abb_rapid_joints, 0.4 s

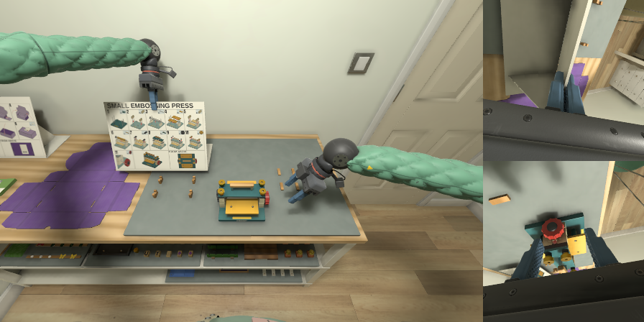R joints 62 66 -77 135 -95 60 154, 529 -172 140, 0 50 -86, -100 0 0, 62. L joints 105 40 -116 72 120 -104 -62, 855 363 282, -50 0 -87, -87 1 50, 3. Torso joints 713. Base. Camera 145 0 674, 71 0 -71, 0 -100 0
T_ROB_R: MoveAbsJ [61.7,66.3,-77.3,134.8,-95.2,60.4,153.8], vmax, fine, tool0;
T_ROB_R: g_MoveTo 61.5;
T_ROB_L: MoveAbsJ [105.1,39.8,-115.9,72.1,119.9,-104.5,-61.9], vmax, fine, tool0;
T_ROB_L: g_MoveTo 2.8;
Set_torso [712.5];
Set_base [0.0,0.0,0.0];

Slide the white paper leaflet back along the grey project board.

T_ROB_R: MoveAbsJ [65.8,68.7,-76.7,137.6,-94.2,69.1,156.3], vmax, fine, tool0;
T_ROB_L: MoveAbsJ [104.7,35.7,-114.9,73.8,122.5,-102.9,-56.5], vmax, fine, tool0;
T_ROB_L: g_MoveTo 0.2;
Set_base [0.1,0.0,0.0];
